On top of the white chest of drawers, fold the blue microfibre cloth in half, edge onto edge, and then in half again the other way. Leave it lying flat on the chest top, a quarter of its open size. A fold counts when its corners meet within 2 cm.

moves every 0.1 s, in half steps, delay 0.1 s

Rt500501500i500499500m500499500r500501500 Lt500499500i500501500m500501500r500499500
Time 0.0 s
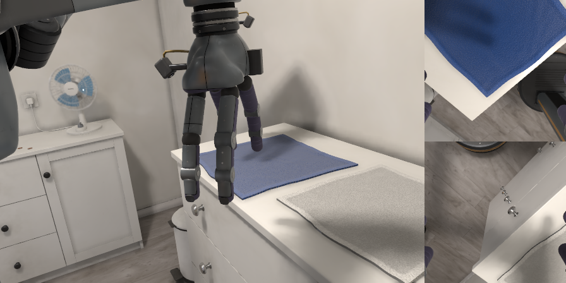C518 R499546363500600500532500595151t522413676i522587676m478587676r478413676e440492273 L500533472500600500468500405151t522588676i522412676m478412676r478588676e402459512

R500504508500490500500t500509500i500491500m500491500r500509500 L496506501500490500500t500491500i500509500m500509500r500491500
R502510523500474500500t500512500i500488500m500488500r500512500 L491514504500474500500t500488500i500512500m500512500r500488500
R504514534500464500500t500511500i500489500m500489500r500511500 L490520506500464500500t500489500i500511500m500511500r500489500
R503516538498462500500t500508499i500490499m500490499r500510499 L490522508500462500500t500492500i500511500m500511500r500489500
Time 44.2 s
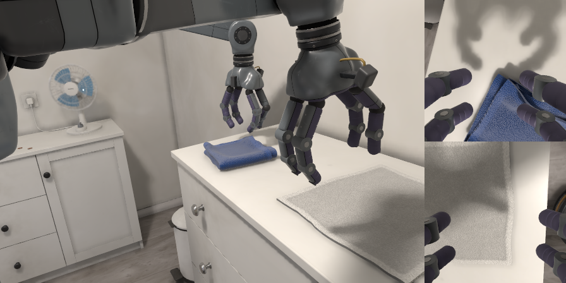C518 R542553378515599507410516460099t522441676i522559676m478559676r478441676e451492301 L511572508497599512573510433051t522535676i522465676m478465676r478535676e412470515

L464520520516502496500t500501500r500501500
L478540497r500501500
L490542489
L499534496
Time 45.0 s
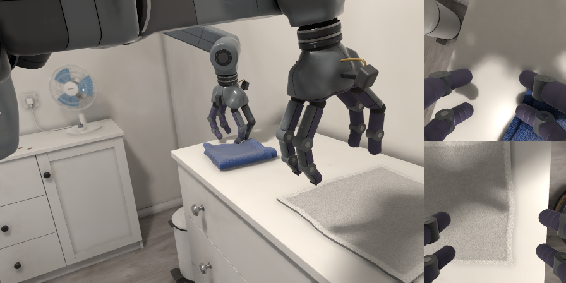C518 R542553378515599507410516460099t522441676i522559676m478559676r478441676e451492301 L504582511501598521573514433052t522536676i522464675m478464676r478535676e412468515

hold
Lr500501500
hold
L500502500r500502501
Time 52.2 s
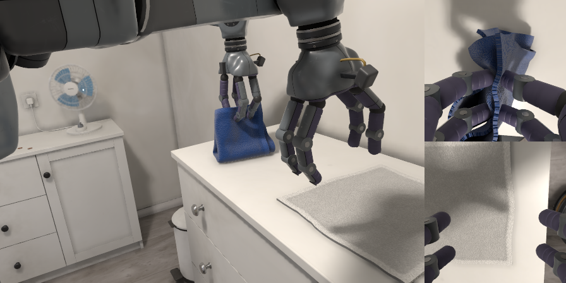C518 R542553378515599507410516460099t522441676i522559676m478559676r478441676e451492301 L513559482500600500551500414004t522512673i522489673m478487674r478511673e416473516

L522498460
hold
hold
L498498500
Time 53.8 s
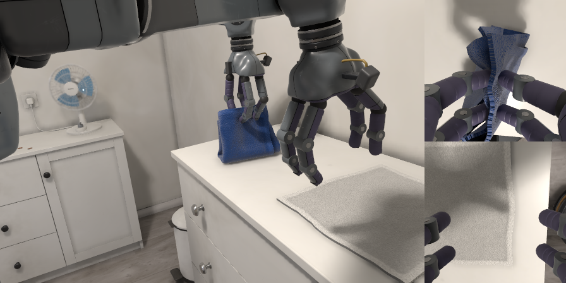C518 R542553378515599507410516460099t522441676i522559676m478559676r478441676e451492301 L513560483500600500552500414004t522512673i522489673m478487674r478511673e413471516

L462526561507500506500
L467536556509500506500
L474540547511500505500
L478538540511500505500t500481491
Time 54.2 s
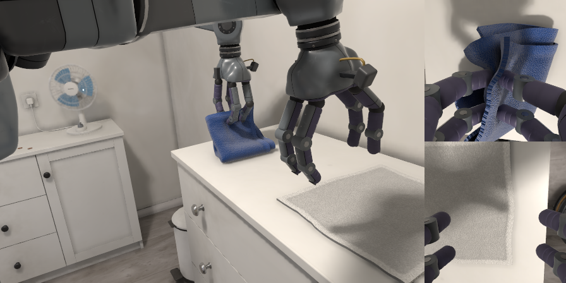C518 R542553378515599507410516460099t522441676i522559676m478559676r478441676e451492301 L505566497496600505552506415004t522512673i522489673m478487674r478511673e408467515

L480538530509500506500
L484534521507500504500
L493522511506502501500
Lt500481490i500529484m500532483
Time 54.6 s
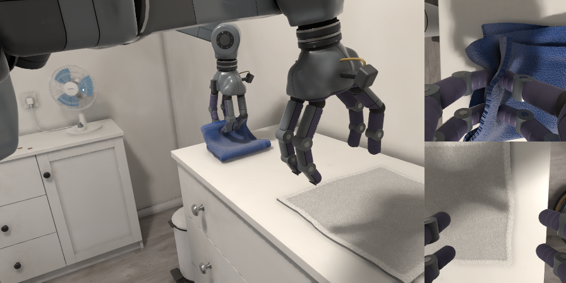C518 R542553378515599507410516460099t522441676i522559676m478559676r478441676e451492301 L501574503493599511551513415003t522511674i522489673m478487674r478510673e410467515

hold
L498498500
hold
hold
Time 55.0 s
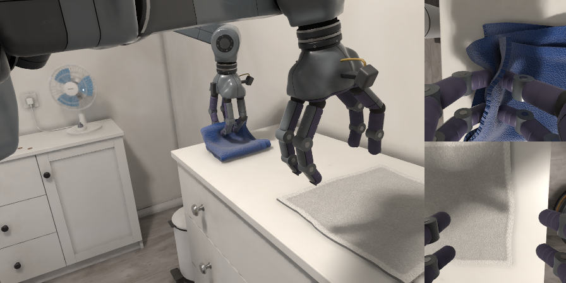C518 R542553378515599507410516460099t522441676i522559676m478559676r478441676e451492301 L501574503493599512551514415003t522511673i522489673m478487674r478510673e410467515

hold
hold
hold
hold
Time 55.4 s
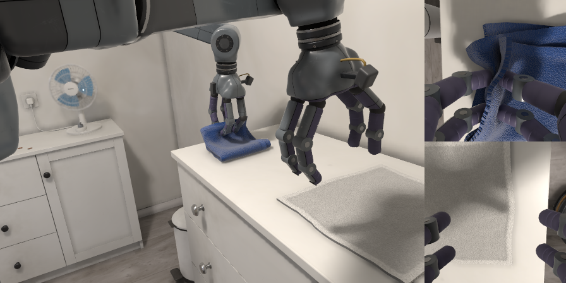C518 R542553378515599507410516460099t522441676i522559676m478559676r478441676e451492301 L501574503493599512551514415003t522511673i522489673m478487674r478510673e410467515

hold
Lt500482491i500527485m500530484r500473486
Lt500490496i500516493m500519492r500484494
Lt500500501i500502500m500504499r500499501
Lt500505502i500496502m500497501r500505502
Lt500505502i500495502r500506502
hold
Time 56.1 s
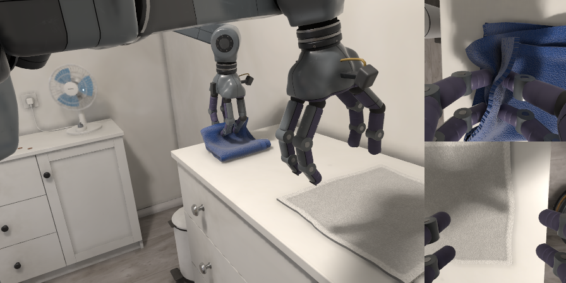C518 R542553378515599507410516460099t522441676i522559676m478559676r478441676e451492301 L501574503493599512551514415010t522515675i522486675m478484676r478514675e410467515

Li500497501m500499500r500503501
Li500499500m500500501r500500501
Lt500499500i500501500m500501500r500499500
Li500501500m500501500
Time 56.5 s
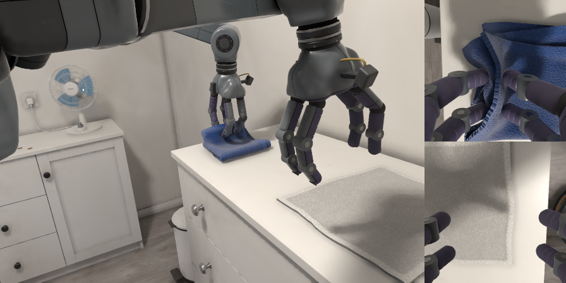C518 R542553378515599507410516460099t522441676i522559676m478559676r478441676e451492301 L501574503493599512551514415015t522517676i522483676m478483676r478518677e410467515

hold
hold
hold
Lt500502500i500498500m500498500r500501500
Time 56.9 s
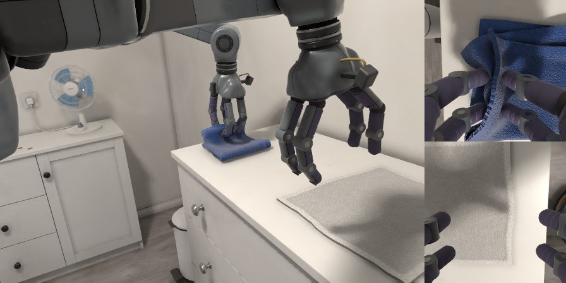C518 R542553378515599507410516460099t522441676i522559676m478559676r478441676e451492301 L501574503493599512551514415013t522516676i522484676m478483676r478517676e410467515

hold
hold
hold
hold
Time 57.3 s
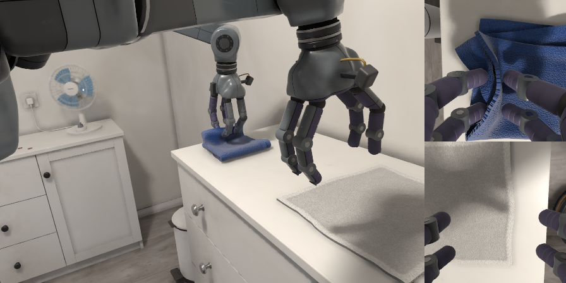C518 R542553378515599507410516460099t522441676i522559676m478559676r478441676e451492301 L501574503493599512551514415017t522518676i522482676m478482676r478518676e410467515

hold
hold
hold
hold
L495500519491500496500t500504500i500496500m500496500r500505500
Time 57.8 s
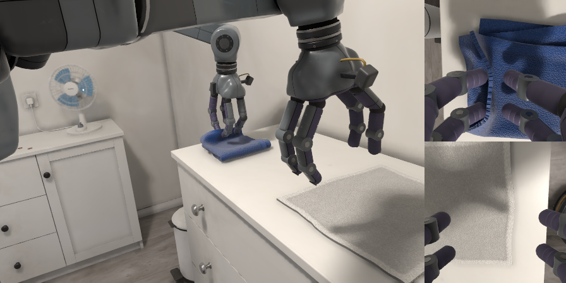C518 R542553378515599507410516460099t522441676i522559676m478559676r478441676e451492301 L501574503493599512551514415017t522518676i522482676m478482676r478518676e410467515

L490500541482500491500t500513500i500488500m500488500r500513500
L490500549477500486500t500516500i500484500m500484500r500516500
L492500548473502485500
L497500547471502484500
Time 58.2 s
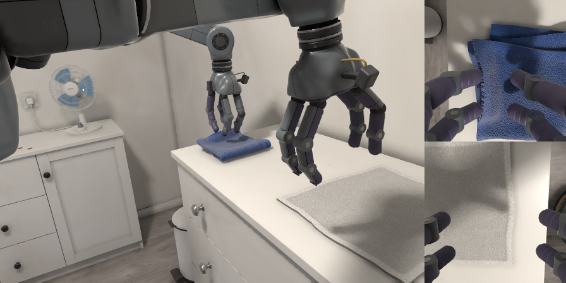C518 R542553378515599507410516460099t522441676i522559676m478559676r478441676e451492301 L499575511501600498551498414042t522531676i522470676m478470676r478530676e401466515

L502500542473502483500
L502500525484502490500
hold
hold
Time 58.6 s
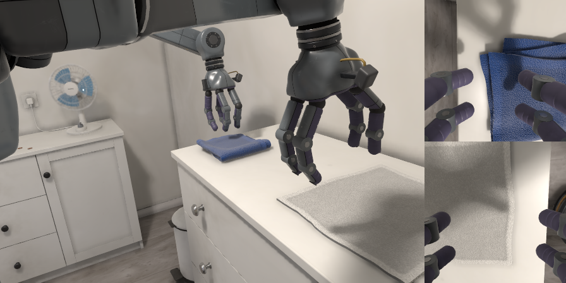C518 R542553378515599507410516460099t522441676i522559676m478559676r478441676e451492301 L500575517509598482548480415050t522535676i522465676m478465676r478534676e397469515

hold
hold
L500518498497500497500t500499500i500501500m500501500r500499500
L500536498493500496500t500495499i500507499m500507499r500493499e500522506
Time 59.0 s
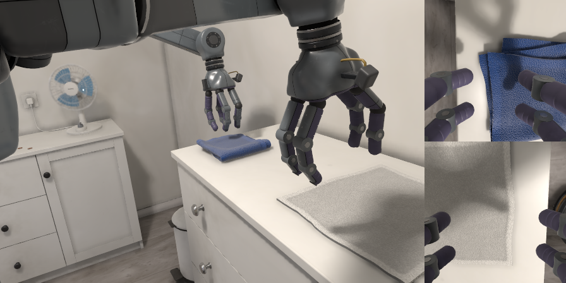C518 R542553378515599507410516460099t522441676i522559676m478559676r478441676e451492301 L500575517510598483548480415050t522535676i522465676m478465676r478534676e397469516

L500538498495500497500t500497500i500503500m500503500r500497500
L500528498497500497500t500495499i500507498m500508498r500492498
L500518498t501500500i500499500m500499500r500501500
L500510498t500501500
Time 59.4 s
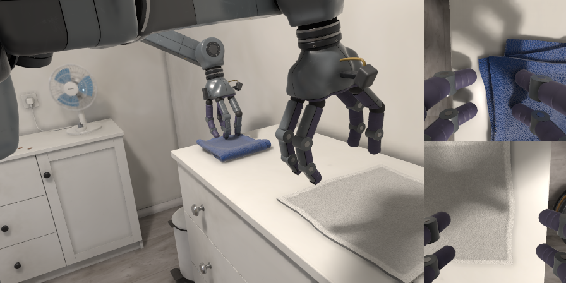C518 R542553378515599507410516460099t522441676i522559676m478559676r478441676e451492301 L500583517512597478548476416040t522530676i522471675m478471675r478529675e398473516

L500504500
Lr500503500
hold
hold
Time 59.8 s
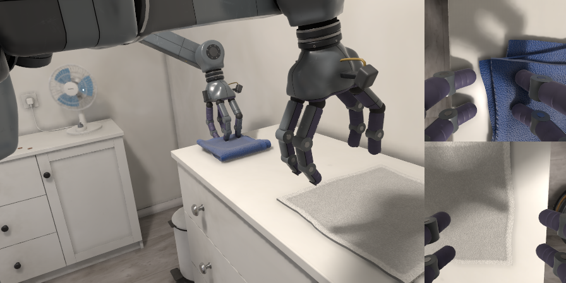C518 R542553378515599507410516460099t522441676i522559676m478559676r478441676e451492301 L500583517512597479548476416044t522531676i522469676m478469676r478531675e398473517

L501502496497500497500t500498500i500502500m500502500r500499500
L501502496493500496500t500494499i500509498m500509498r500491499
L501502496493500496500t500485496i500522494m500522494r500478494
L501502494495500497500t500476491i500533487m500534487r500467487
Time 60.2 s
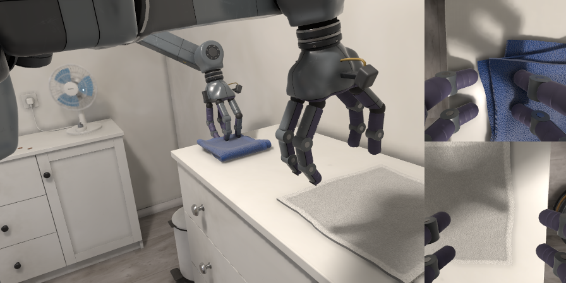C518 R542553378515599507410516460099t522441676i522559676m478559676r478441676e451492301 L501584516514596475547471417029t522525675i522477674m478477674r478524674e397474517

L501500494495500497500t500477491i500531486m500531486r500468486
L501500496495500497500t500484494i500521491m500522491r500477491
L501498496t500489497i500514496m500515495r500483494
L503498495502500500500t500487496i500516494m500517493r500481492
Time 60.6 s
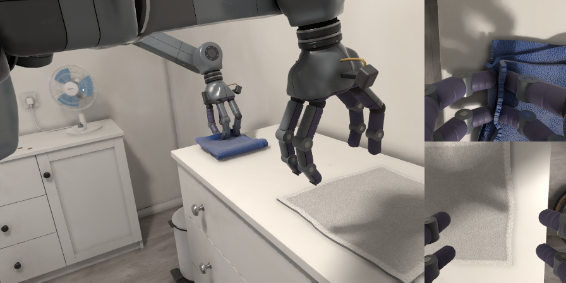C518 R542553378515599507410516460099t522441676i522559676m478559676r478441676e451492301 L501583515516595472547468418004t522514672i522491670m478490671r478512671e396475517

L504498493503500503500i500517493m500518492
L504498493505500503500t500484494i500519491m500521491r500478490
L504496493505500503500i500520491
L504496493505500503500t500483492i500522489m500523489r500476488
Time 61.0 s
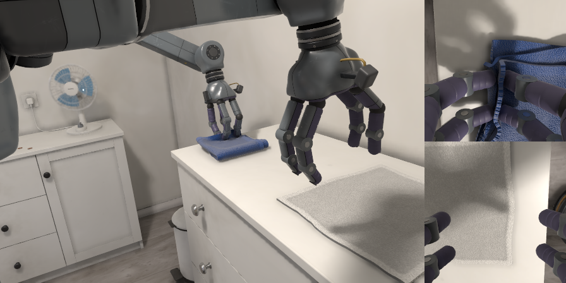C518 R542553378515599507410516460099t522441676i522559676m478559676r478441676e451492301 L502583514514596475547471417003t522513673i522491671m478490672r478512672e398474517

L501498494t500481491i500524488m500525487r500474487
L504496493500500500500i500525488m500526487r500473487
L503496495499500498500r500473486
L501498496t500481491i500525487
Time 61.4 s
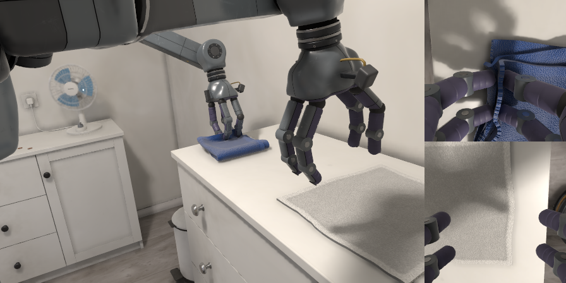C518 R542553378515599507410516460099t522441676i522559676m478559676r478441676e451492301 L503582512514596476547472416003t522513674i522491672m478490672r478511673e398473517

Lt500480491i500525487m500527486r500472486
Lr500472485
Lt500479490i500526486
Lr500471485
Li500527486m500528485
hold
L500498498
L503488495503500503500r500471484
L504478493507500504500
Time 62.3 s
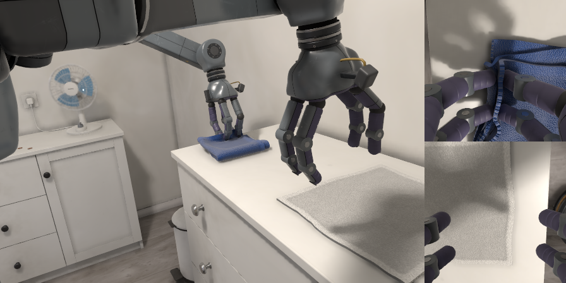C518 R542553378515599507410516460099t522441676i522559676m478559676r478441676e451492301 L503582512514596476547472416003t522513674i522491672m478490673r478511674e398473517

L505474489509500504500
L506474491509500504500
L503484495505500503500
hold
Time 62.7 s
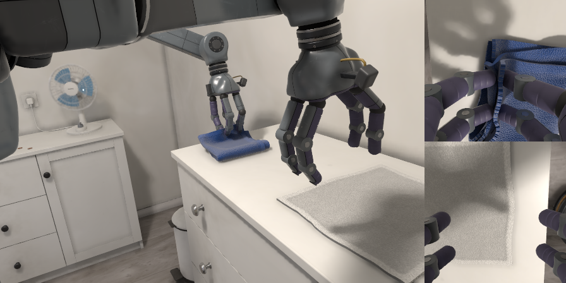C518 R542553378515599507410516460099t522441676i522559676m478559676r478441676e451492301 L504576511511598482548479415003t522513674i522491673m478490673r478511673e399470516

hold
hold
L500498498
L500498498
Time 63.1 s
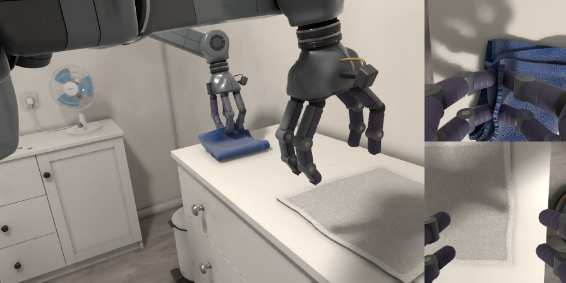C518 R542553378515599507410516460099t522441676i522559676m478559676r478441676e451492301 L504577511510598482548480415003t522513674i522491673m478490673r478511673e399470516

hold
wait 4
Lt500484493i500520491m500521490r500478490
Lt500488495i500514494m500515493r500484493
Lt500491497i500510497m500511496r500489496
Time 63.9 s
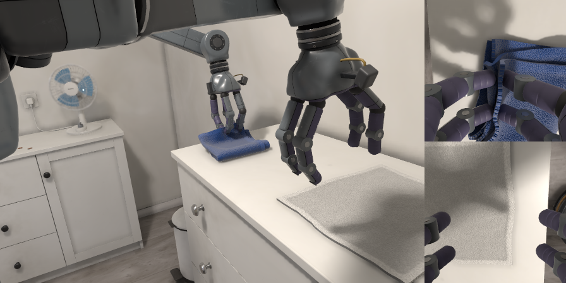C518 R542553378515599507410516460099t522441676i522559676m478559676r478441676e451492301 L504576510510598482548480415005t522514675i522490674m478489674r478512674e399470516

Lt500493498i500506498m500508497r500492497
Lt500495498i500503499m500505498r500495498
Lt500496499i500502500m500503499r500497499
Lt500497499i500501500m500501500r500498500
Lt500498499i500500501m500501500r500499500
L500496500t500500501i500497501m500497501r500502501
Lt500496500i500502501m500502501r500497501
L500496498i500503501
Lt500494500
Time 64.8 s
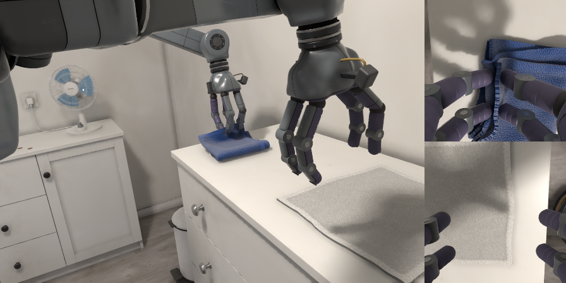C518 R542553378515599507410516460099t522441676i522559676m478559676r478441676e451492301 L504576511510598482548480415006t522513676i522487676m478487676r478513676e399470516

L498498500t500494500i500505500m500505500r500494500
Lt500493499i500507499m500506499r500493499
Lt500497499i500503499r500492499
Lm500508499r500491498
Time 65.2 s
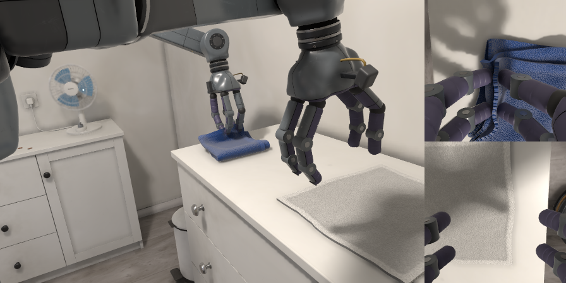C518 R542553378515599507410516460099t522441676i522559676m478559676r478441676e451492301 L504576510510598482548480415005t522511678i522487678m478488677r478511678e399470516

Lt500489495i500513494m500512495r500487494
Lt500481491i500525488m500524488r500476487
Lt500484492i500522489m500520489r500479488
Lt500494496i500511495m500509495r500490494
Lt500503498i500500498m500498498r500502497
Lt500505499i500496499m500495499r500505499
Lt500505500i500495500m500495500r500506500
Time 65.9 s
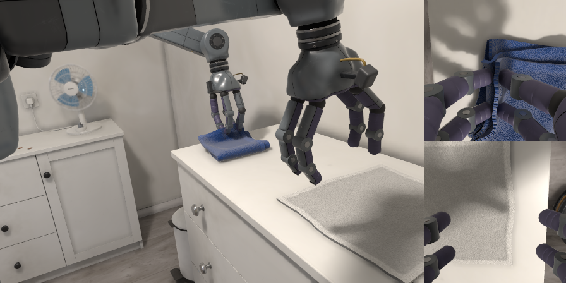C518 R542553378515599507410516460099t522441676i522559676m478559676r478441676e451492301 L504576510510598482548480415006t522513676i522488676m478488676r478512676e399470516

Lt500504500m500495500r500505500
Lt500501500m500498500r500502500
Li500499500m500500501
Li500501500m500501500r500499500
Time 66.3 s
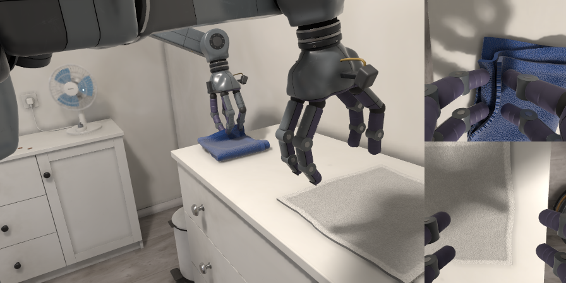C518 R542553378515599507410516460099t522441676i522559676m478559676r478441676e451492301 L504576510510598482548480415014t522516676i522483676m478483676r478517676e399470516

Lt500497499i500505498m500504499r500496499
Lt500494498i500510497m500508497r500491497
Lt500495498i500508497m500507497r500493497
Lt500498499i500503499m500503499r500497499
Lm500499500r500501500
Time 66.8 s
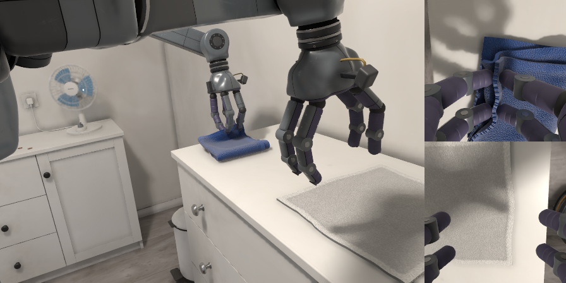C518 R542553378515599507410516460099t522441676i522559676m478559676r478441676e451492301 L504576510510598482548480415005t522513675i522489674m478488674r478511674e399470516

Lt500500501i500500501m500498501r500502501
Lt500494498i500508497m500507497r500493497
Lt500485494i500520490m500520491r500481491
Lt500477488i500532482m500531483r500469483
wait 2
L507482487503504503500
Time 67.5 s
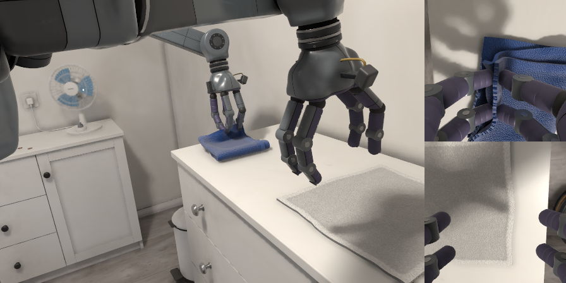C518 R542553378515599507410516460099t522441676i522559676m478559676r478441676e451492301 L504576510510598482548480415002t522511674i522490674m478491673r478509673e399470516

L517466475509508504500
L524464463511512505500
L528466455511514507500
L533472451511516507500
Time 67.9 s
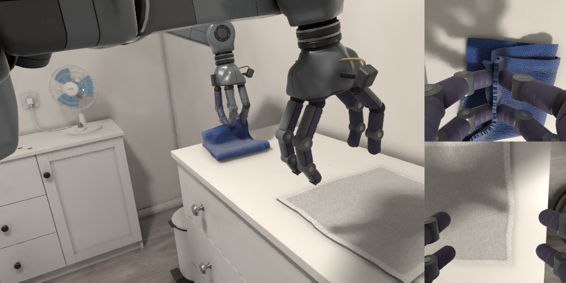C518 R542553378515599507410516460099t522441676i522559676m478559676r478441676e451492301 L508568503505599489541488410002t522511674i522490674m478491673r478509673e404469516

L532478454509516504500e538520503
L517490488510518502500
L500502523512516503500
L489516536511510505500
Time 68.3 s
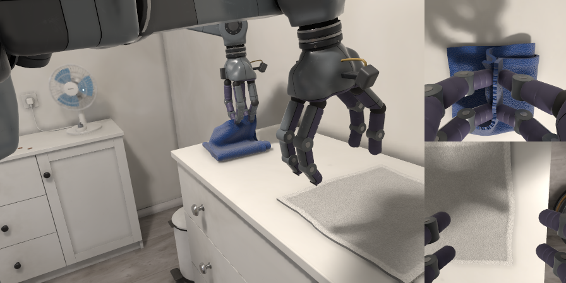C518 R542553378515599507410516460099t522441676i522559676m478559676r478441676e451492301 L512566501501600497530496405002t522511674i522490674m478491673r478509673e410472516

L488522532510504502500
L490528524508500502500
L491530518508500502500
L495530513510500502500
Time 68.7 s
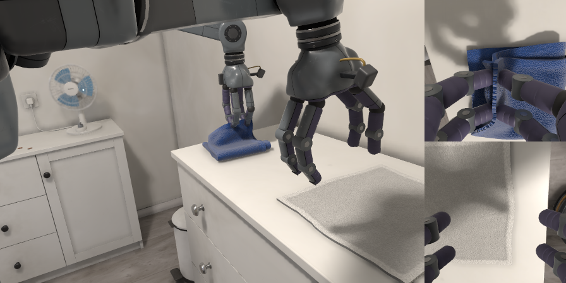C518 R542553378515599507410516460099t522441676i522559676m478559676r478441676e451492301 L510572507499600503528503404002t522511674i522490674m478491673r478509673e411472516

L496524509508500502500
L497512505
L498502501502500500500
hold
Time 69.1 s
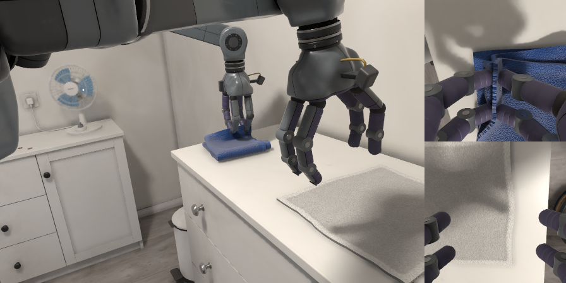C518 R542553378515599507410516460099t522441676i522559676m478559676r478441676e451492301 L509576509498600507528507404002t522511674i522490674m478490673r478509673e412472516

hold
hold
L505482487494500499500
L509464473490500498500
L512456462489500495500
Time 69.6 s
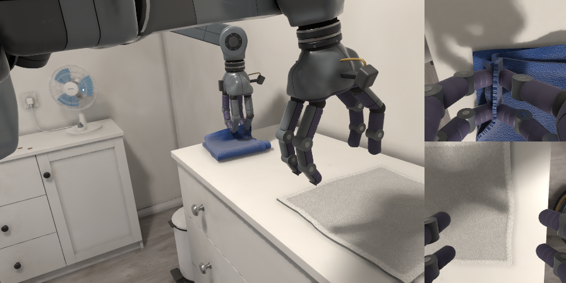C518 R542553378515599507410516460099t522441676i522559676m478559676r478441676e451492301 L510573506498600504528504404002t522511674i522490674m478490673r478509673e411472516

L514456454486500497500
L515460448486500497500
L518466445488500497500
L519478443490500498500
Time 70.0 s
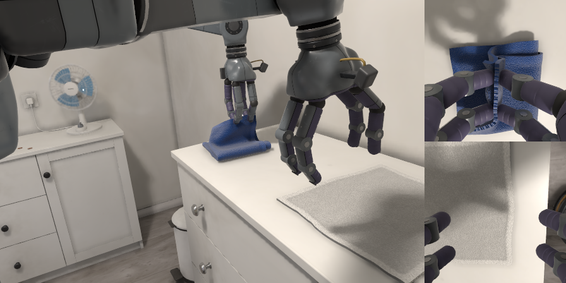C518 R542553378515599507410516460099t522441676i522559676m478559676r478441676e451492301 L513564496502600495529495404002t522511674i522490674m478491673r478509673e411472516

L517486451492500498500
L505500487498500500500
L494512523502500500500e496504501
L484524546504500501500
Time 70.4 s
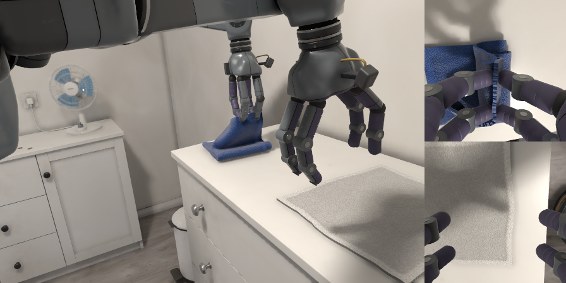C518 R542553378515599507410516460099t522441676i522559676m478559676r478441676e451492301 L516562489502600492528491405002t522511674i522490674m478491673r478509673e412473516

L482530553504500501500
L485532550506500501500
L488530538508500502500
L491530527508500502500
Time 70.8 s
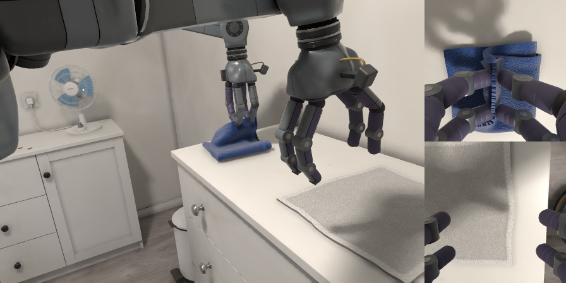C518 R542553378515599507410516460099t522441676i522559676m478559676r478441676e451492301 L513569500501600495529495404002t522511674i522490674m478491673r478509673e411472516

L493528519508500502500
L494524515510500502500
L495520513510500502500
L496512507
